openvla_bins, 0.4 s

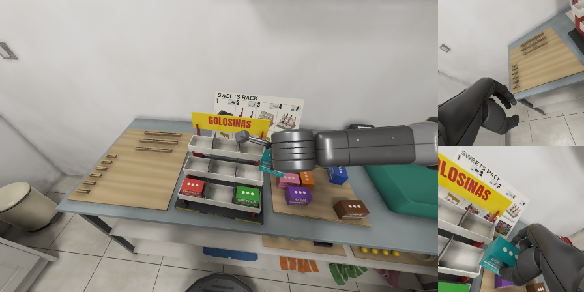R 179 41 499, 9 59 80, 43 -75 51, 28, tips 16 16 124, 16 74 125, 6 45 63, -10 43 56, -22 42 51. L -462 149 308, 0 73 68, 20 67 -72, 18, tips 13 -29 124, 21 -62 125, 4 -62 125, -10 -40 66, -22 -39 60. Base. Camera 610, 0 -73 -68

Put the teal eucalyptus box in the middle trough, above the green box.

84 123 141 128 102 105 35 128 128 128 128 128 128 128 128 128 128 128 128 128 128 128 128 128 128 128 128 128 49 128 128 128 128 128 128 128 128 128 128 128 128 128 128 128 128 128 128
